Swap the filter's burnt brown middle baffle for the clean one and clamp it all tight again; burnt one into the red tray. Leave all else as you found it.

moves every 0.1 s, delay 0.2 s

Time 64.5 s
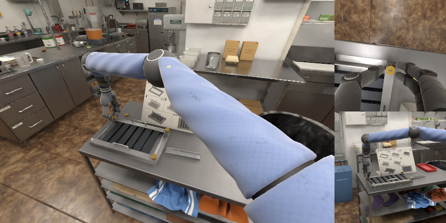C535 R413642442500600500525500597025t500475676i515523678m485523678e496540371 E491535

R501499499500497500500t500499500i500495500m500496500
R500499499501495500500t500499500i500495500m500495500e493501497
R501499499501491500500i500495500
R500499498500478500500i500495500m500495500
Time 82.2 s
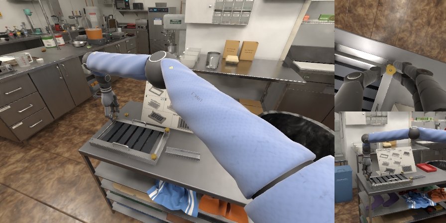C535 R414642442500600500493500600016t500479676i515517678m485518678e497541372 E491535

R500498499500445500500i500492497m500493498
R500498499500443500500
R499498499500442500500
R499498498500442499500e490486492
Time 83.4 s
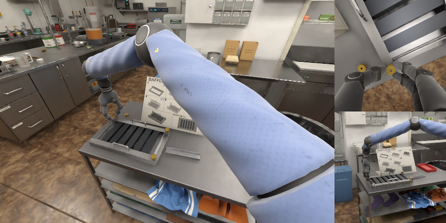C535 R414642442500600500440500420014t500479677i515516678m485516677e492520364 E491535

R500498496500446500500e493494494
R500498496500449500500e497502499
R501498497500451500500e499506501
R501498497499451500500
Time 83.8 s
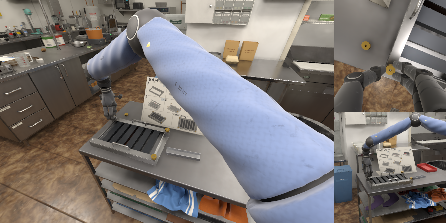C535 R413643442501600500515500401015t500478677i515515678m485516677e489514361 E491535

R501498497499450500500
R501498497500450500500
R501498497500450500500
R502498497500450500500
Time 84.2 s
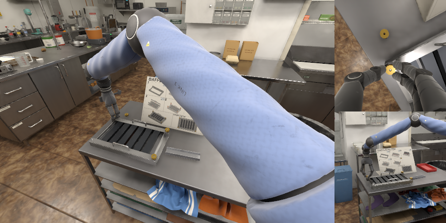C535 R413642442501600500576500435014t500478677i515515678m485516677e489514361 E491535

R502498497500450500500
R502498497500450500500
R502498497499451500500
R502498498499450500500
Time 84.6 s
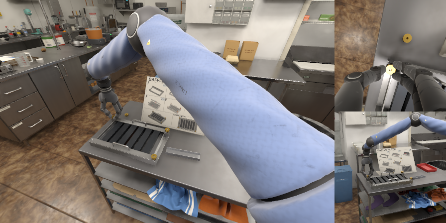C535 R413642442500600501600500493014t500478677i515515678m485515677e490513361 E491535

R501499498500451500500
R502498498500450500500t500514495m500497499
R502498498500450500500
R502499498500451500500
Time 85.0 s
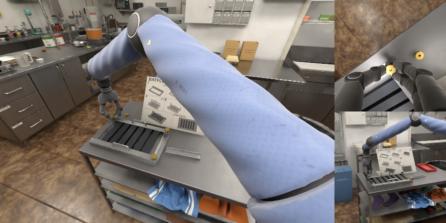C535 R413642442500600500574500567014t500479677i515516678m485515677e490513361 E491535

R502498499500467500500
R501498499500486500500
Rt500512495i500491497m500495498
hold
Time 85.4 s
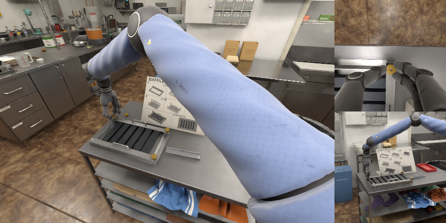C535 R413642442500600500534500594014t500480677i515517678m485516677e490513361 E491535

Rt500510496i500492497
R502499499500503500500t500504498i500497499m500498499
R502499499500507500500t500499500i500501500m500501500
R501499499500524500500t500498500i500502500m500502500
R501499499500543500500t500497500i500503500m500503500
